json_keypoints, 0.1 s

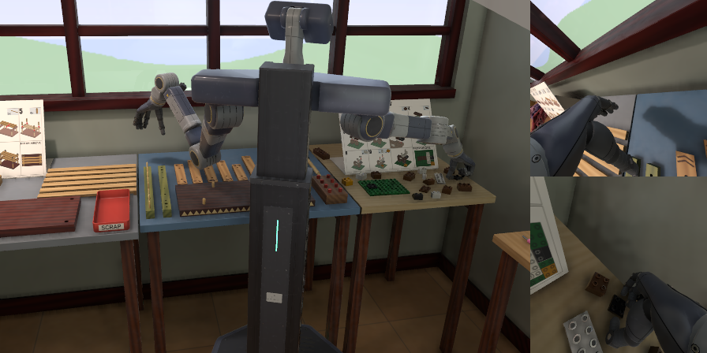R 600 -637 -2, 0 0 -100, 56 -83 0, 27, tips 16 17 106, 16 76 108, 6 44 74, -10 40 66, -21 39 60. L 434 579 167, 0 0 -100, -50 -87 0, 96, tips 15 12 123, 21 -106 124, 4 -106 125, -13 -107 122, -28 -104 102. Base. Camera -1414 -142 804, 91 13 -39, 16 -99 3
{"right": {"points": [599.2, -637.3, 118.2, 586.5, -617.3, -1.8, 613.0, -656.6, -1.8], "thumb": [16.4, 17.5, 106.4], "index": [16.4, 75.9, 107.6], "middle": [6.4, 43.9, 74.3], "ring": [-9.8, 40.3, 66.2], "little": [-21.4, 39.5, 59.7]}, "left": {"points": [433.5, 579.8, 287.1, 404.6, 529.1, 167.3, 462.5, 629.6, 167.0], "thumb": [15.0, 12.0, 123.1], "index": [21.1, -105.7, 124.2], "middle": [4.0, -106.2, 125.3], "ring": [-12.6, -106.9, 121.5], "little": [-28.2, -104.4, 102.2]}, "base": [0.0, 0.0, 0.000]}

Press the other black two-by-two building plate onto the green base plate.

{"right": {"points": [599.4, -637.1, 114.2, 586.7, -617.2, -5.8, 613.2, -656.4, -5.8], "thumb": [16.3, 17.0, 106.0], "index": [15.9, 75.6, 107.6], "middle": [6.4, 44.1, 74.4], "little": [-21.2, 39.5, 59.8]}, "left": {"points": [433.5, 580.1, 287.0, 404.5, 529.3, 167.2, 462.5, 629.8, 166.8]}}
